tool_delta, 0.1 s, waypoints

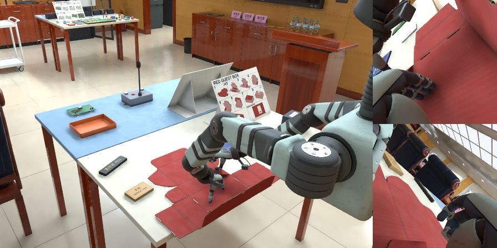R 118 807 1186, -53 85 4, -85 -53 8, 30, tips 12 10 91, 13 68 92, 5 37 62, -9 34 55. L 138 836 1037, 10 99 -2, -54 4 -84, 81, tips 13 9 103, 18 -88 104, 4 -88 105, -11 -89 102. Base. Camera 1629, 1 45 89, 100 -2 0

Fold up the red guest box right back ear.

R505496517500500500499t500500500i500500500m500500500r500500500 L501502509498500500500t501495501i500501500m495500502r500501500 B500500500
